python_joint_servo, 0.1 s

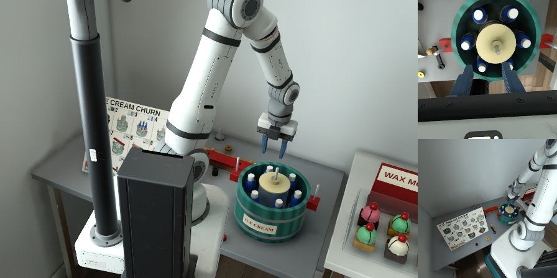R joints 40 14 134 0 31 -27, 341 -233 1029, 1 -1 -100, -22 -98 1, 46. Torso joints 599. Base. Camera -750 -181 1852, 80 11 -59, 18 -98 6
arm.servo_j([0.693, 0.252, 2.337, -0.003, 0.543, -0.469])
arm.gripper.move(0.046)
torso.move(0.599)
base.move(0.000, 0.000, 0.000)

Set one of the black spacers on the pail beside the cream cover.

arm.servo_j([0.581, 0.200, 2.430, -0.002, 0.509, -0.354])
